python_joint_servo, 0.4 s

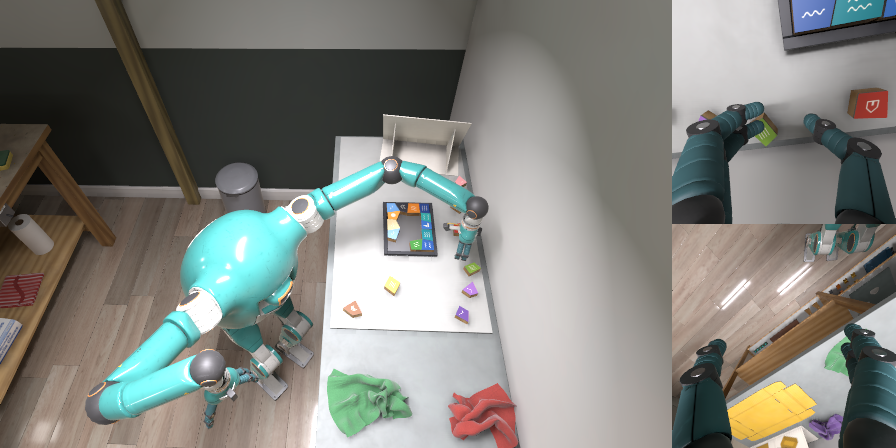R joints 155 106 -88 118 126 -115 -39, 333 -341 260, 0 0 -100, 0 100 0, 126, tips 0 -75 146, 12 74 147, -12 74 147. L joints 127 90 -108 66 -69 86 113, 539 533 87, -1 0 -100, -41 91 0, 44, tips 0 31 145, 12 -30 146, -12 -30 146. Torso joints 391. Base. Camera 756 -408 1412, -39 46 -80, 78 62 -2
right.servo_j([2.709, 1.850, -1.541, 2.058, 2.204, -2.002, -0.687])
right.gripper.move(0.126)
right.move_thumb(0.000, -0.075, 0.146)
right.move_index(0.012, 0.074, 0.147)
right.move_middle(-0.012, 0.074, 0.147)
left.servo_j([2.214, 1.569, -1.879, 1.153, -1.199, 1.510, 1.978])
left.gripper.move(0.044)
left.move_thumb(0.000, 0.031, 0.145)
left.move_index(0.012, -0.030, 0.146)
left.move_middle(-0.012, -0.030, 0.146)
torso.move(0.391)
base.move(0.000, 0.000, 0.000)

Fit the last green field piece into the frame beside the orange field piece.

right.servo_j([2.710, 1.850, -1.540, 2.059, 2.205, -2.002, -0.685])
left.servo_j([2.162, 1.363, -1.940, 0.858, -1.092, 1.482, 2.409])
left.gripper.move(0.043)
